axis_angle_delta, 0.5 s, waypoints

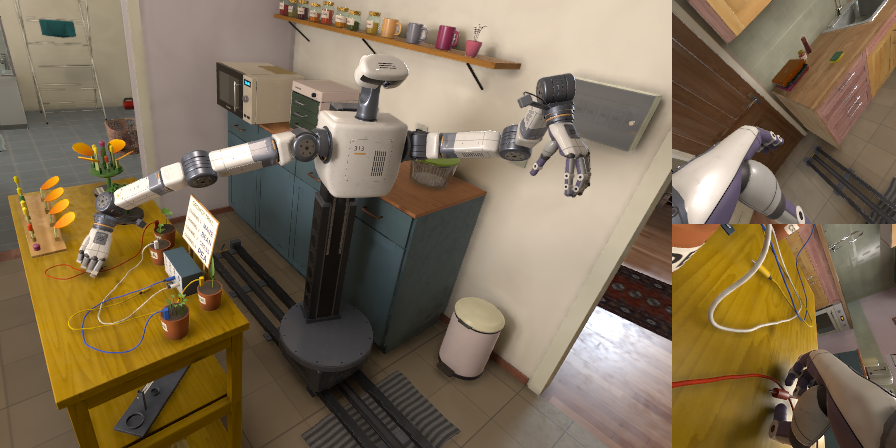R 104 -895 -1, 0 -40 -92, 100 -1 0, 14, tips 17 26 106, 17 68 107, 6 44 74, -10 40 66, -21 39 60. L 639 248 533, 0 0 -100, -100 0 0, 96, tips 15 12 123, 21 -106 124, 4 -106 125, -13 -107 122, -28 -104 102. Base. Camera 1298 -588 857, -80 34 -49, 32 94 12

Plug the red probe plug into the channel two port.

right position: 0.0 0.0 -0.1; rotation: 0.53 0.62 0.58 0.1; gripper: 0.5; thumb: 0.0 0.6 0.0; index: 0.1 -0.8 0.0; middle: 0.0 0.0 0.0; ring: 0.0 0.0 0.0; little: 0.1 0.0 0.0
left position: 0.0 0.0 0.0
base: 0.0 0.0 0.0
